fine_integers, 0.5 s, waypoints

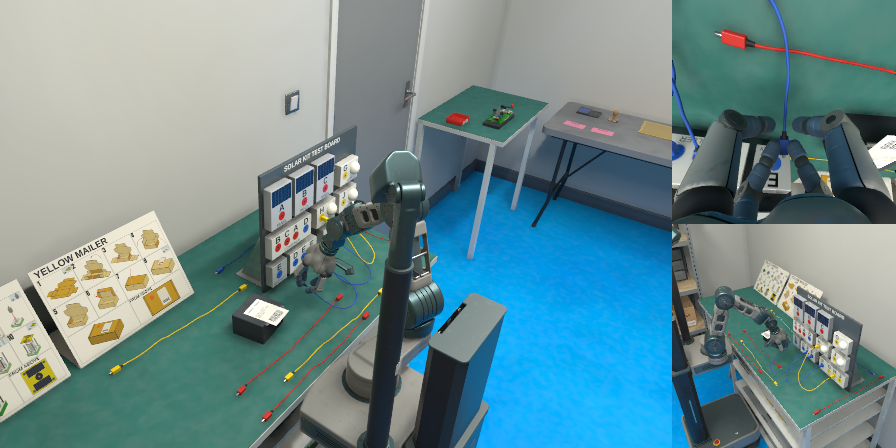R 451 -208 84, 40 13 -91, 40 86 30, 28, tips 0 -29 157, 28 0 157, 0 19 159, -18 0 159. Base. Camera -444 914 1214, 49 -69 -53, -80 -60 4
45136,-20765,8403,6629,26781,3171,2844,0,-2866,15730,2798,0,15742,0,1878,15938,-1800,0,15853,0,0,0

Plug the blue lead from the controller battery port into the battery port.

49865,-19918,6486,9425,24746,2910,1331,0,-2933,15765,2802,0,15774,0,266,15136,-227,0,15040,-8,0,-4
